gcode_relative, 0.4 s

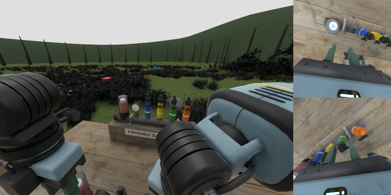R 332 -69 173, 11 -8 -99, -57 -82 0, 38. L 337 177 240, 0 0 -100, -20 -98 0, 38. Base. Camera 217 0 501, 93 0 -37, 0 -100 0

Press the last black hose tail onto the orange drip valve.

T1 G91 G1 X9.2 Y-17.8 Z26.9 A-0.3 B-0.2 C-10.5 S37.8
